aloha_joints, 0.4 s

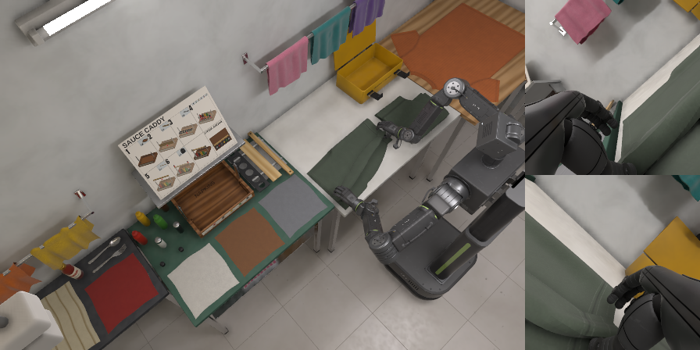R joints 98 12 -141 103 -164 68 -45, 567 -54 39, 40 0 -92, 92 0 40, 45, tips 13 10 104, 17 67 105, 4 69 105, -12 67 102, -24 69 92. L joints 8 85 -57 120 -51 -46 127, 452 361 47, 61 0 -80, -80 0 -61, 44, tips 13 -10 104, 17 -67 105, 4 -66 105, -11 -66 103, -25 -68 93. Torso joints 709. Base. Camera -62 1063 1821, 43 -24 -87, -64 -76 -10
[0.142, 1.478, -0.997, 2.098, -0.883, -0.795, 2.220, 0.54, 0.013, -0.010, 0.104, 0.017, -0.067, 0.105, 0.004, -0.066, 0.105, -0.011, -0.066, 0.103, -0.025, -0.068, 0.093, 1.705, 0.204, -2.459, 1.796, -2.861, 1.180, -0.777, 0.56, 0.013, 0.010, 0.104, 0.017, 0.067, 0.105, 0.004, 0.069, 0.105, -0.012, 0.067, 0.102, -0.024, 0.069, 0.092, 0.709, 0.000, 0.000, 0.000]

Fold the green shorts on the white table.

[0.146, 1.503, -0.993, 2.124, -0.849, -0.792, 2.202, 0.61, 0.013, -0.008, 0.105, 0.018, -0.071, 0.105, 0.003, -0.071, 0.105, -0.011, -0.070, 0.103, -0.024, -0.071, 0.092, 1.704, 0.234, -2.424, 1.816, -2.849, 1.181, -0.821, 0.61, 0.013, 0.008, 0.104, 0.017, 0.070, 0.106, 0.004, 0.071, 0.105, -0.010, 0.070, 0.102, -0.023, 0.072, 0.092, 0.706, 0.000, 0.000, 0.000]
